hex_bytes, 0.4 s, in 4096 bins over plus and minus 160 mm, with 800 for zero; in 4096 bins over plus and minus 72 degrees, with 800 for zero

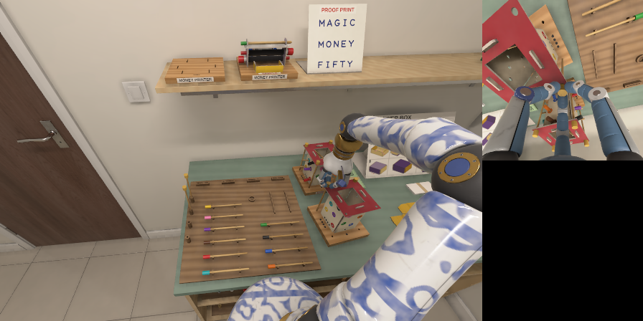R 313 566 484, 2 100 6, -72 -2 69, 10, tips 0 -13 146, 10 6 147, -12 7 146. Base. Head -2 43. Camera 1563, 0 68 73, 100 0 0

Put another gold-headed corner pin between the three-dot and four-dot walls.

7FE80082C800800800FFF8007E181382180D8147E680980E800800800800800
